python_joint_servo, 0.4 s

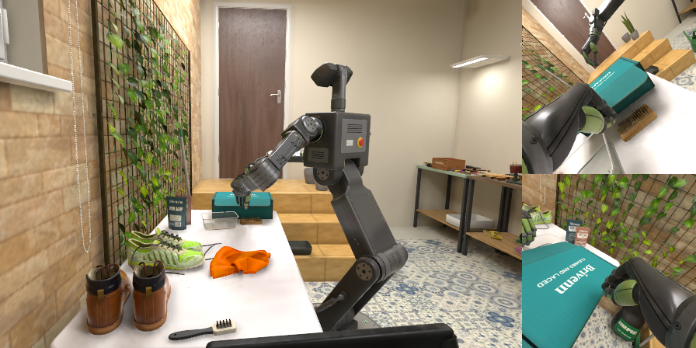R joints 62 15 -63 52 108 -53 -46, 588 29 166, -13 41 -90, 45 83 31, 0, tips 15 46 123, 22 54 126, 4 51 125, -13 51 121, -28 53 109. L joints -29 59 -2 118 97 -24 -57, 353 250 98, 29 -28 -91, -63 66 -41, 0, tips 13 -41 124, 20 -48 125, 4 -49 125, -12 -51 121, -28 -53 109. Torso joints 452. Base. Camera -827 1253 467, 73 -67 -13, -68 -73 2
right.servo_j([1.081, 0.255, -1.099, 0.904, 1.886, -0.919, -0.805])
right.gripper.move(0.000)
right.move_thumb(0.015, 0.046, 0.123)
right.move_index(0.022, 0.054, 0.126)
right.move_middle(0.004, 0.051, 0.125)
right.move_ring(-0.013, 0.051, 0.121)
right.move_little(-0.028, 0.053, 0.109)
left.servo_j([-0.501, 1.028, -0.033, 2.054, 1.696, -0.424, -0.990])
left.gripper.move(0.000)
left.move_thumb(0.013, -0.041, 0.124)
left.move_index(0.020, -0.048, 0.125)
left.move_middle(0.004, -0.049, 0.125)
left.move_ring(-0.012, -0.051, 0.121)
left.move_little(-0.028, -0.053, 0.109)
torso.move(0.452)
base.move(0.000, 0.000, 0.000)

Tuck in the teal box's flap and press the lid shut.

right.servo_j([0.978, 0.271, -1.089, 0.904, 1.920, -0.675, -0.624])
right.move_thumb(0.015, 0.047, 0.123)
right.move_index(0.021, 0.051, 0.125)
right.move_middle(0.004, 0.049, 0.124)
left.servo_j([-0.517, 1.114, 0.006, 2.097, 1.689, -0.449, -0.905])
left.move_thumb(0.015, -0.042, 0.123)
left.move_index(0.021, -0.050, 0.125)
left.move_middle(0.004, -0.050, 0.125)
